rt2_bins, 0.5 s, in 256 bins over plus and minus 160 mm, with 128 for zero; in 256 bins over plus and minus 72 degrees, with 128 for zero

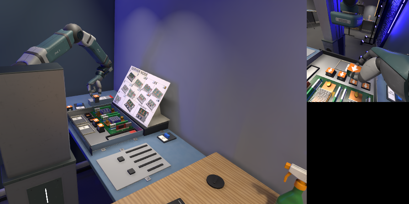R 249 -386 1022, -52 4 -85, 7 100 0, 12, tips 17 27 124, 16 64 125, 7 45 63. Base. Camera -925 65 1548, 72 -56 -40, -58 -81 9

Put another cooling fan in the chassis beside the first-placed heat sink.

0 127 127 128 128 128 128 255 128 128 128 128 128 128 128 128 128 119 128 133
